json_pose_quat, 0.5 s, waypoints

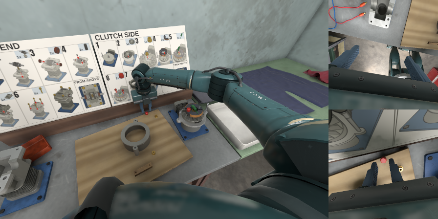R 575 -119 852, 7 0 -100, -1 -100 0, 28. L 299 330 1128, 0 0 -100, 0 -100 0, 110. Base. Camera 105 -30 1310, 66 -27 -70, -37 -93 0
{"right": {"position": [0.575, -0.119, 0.852], "rotation": [0.001, 0.999, -0.006, 0.034], "gripper": 0.028}, "left": {"position": [0.299, 0.330, 1.128], "rotation": [0.000, 1.000, 0.001, 0.001], "gripper": 0.110}, "base": [0.000, 0.000, 0.000]}

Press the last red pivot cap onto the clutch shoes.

{"right": {"position": [0.574, -0.119, 0.827], "rotation": [0.001, 0.999, -0.007, 0.035]}, "left": {"position": [0.299, 0.330, 1.127]}}
